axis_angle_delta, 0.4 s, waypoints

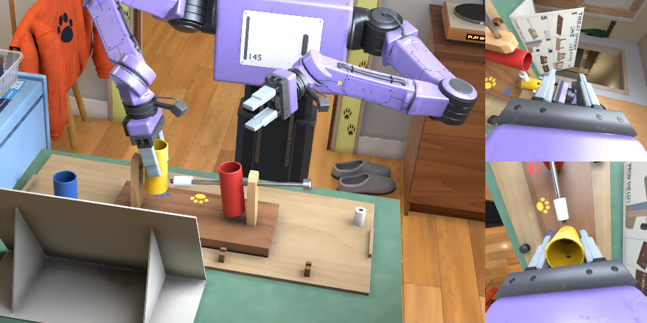R 559 -216 149, 1 26 -97, 100 -4 0, 52. L 523 -24 275, 82 -55 -19, 13 -14 98, 42. Base. Camera 1998 94 1066, -85 -7 -52, -13 99 7

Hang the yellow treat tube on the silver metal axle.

right position: -0.1 0.0 -4.7; rotation: 0.17 -0.94 -0.30 0.2; gripper: 3.9
left position: 0.0 0.0 0.0; rotation: -0.50 -0.74 -0.45 0.1
base: 0.0 0.0 0.0
